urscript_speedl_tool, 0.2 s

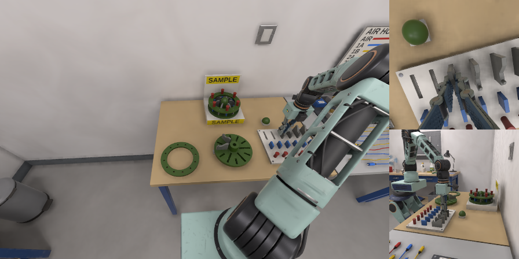R 472 618 513, 0 100 0, 100 0 5, 7. Base. Camera 1463, 0 76 65, 100 0 0

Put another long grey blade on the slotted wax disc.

speedl(in_tool([0.000, 0.000, -0.055, 0.00, 0.00, 0.00]), a=5)
rq_move(255)
set_base([0.000, 0.000, 0.00])
